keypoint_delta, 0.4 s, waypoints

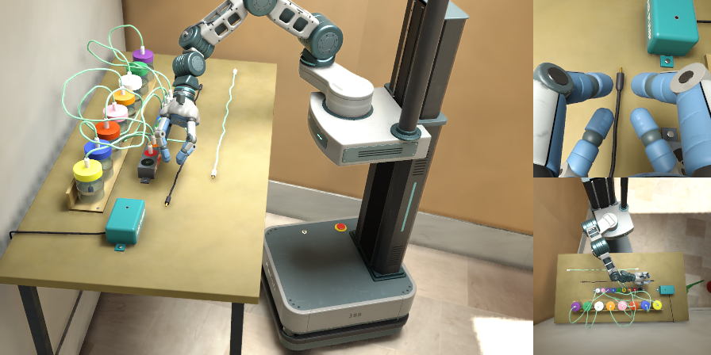R -191 942 1296, -9 65 -76, -75 45 48, 31, tips 0 -25 157, 25 0 158, 0 25 158, -25 0 157. Base. Camera 1049, 4 61 79, 100 -6 0

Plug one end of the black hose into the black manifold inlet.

R493538496498487493512493489i500500500m500500500r500500500 B500500500
